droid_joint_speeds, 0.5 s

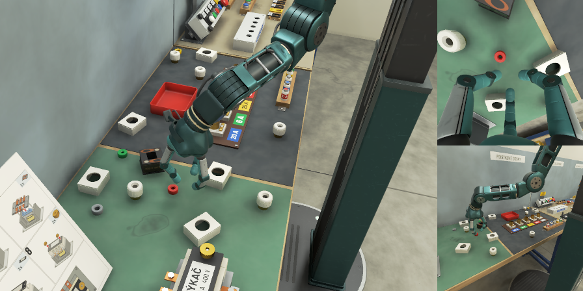R joints -60 13 70 -31 -55 -128, 330 343 62, -1 0 -100, -94 -33 1, 36, tips 0 -27 152, 23 13 152, -23 13 152. Torso joints 831. Base. Camera 162 1058 749, 12 -77 -62, -97 -21 8

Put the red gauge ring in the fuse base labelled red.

[0.01, 0.01, -0.01, 0.00, 0.01, 0.00, 0.75, 0.000, 0.000, 0.000, 0.000, 0.000, 0.000, 0.000, 0.000, 0.000, 0.000, 0.064, 0.000, -0.018]
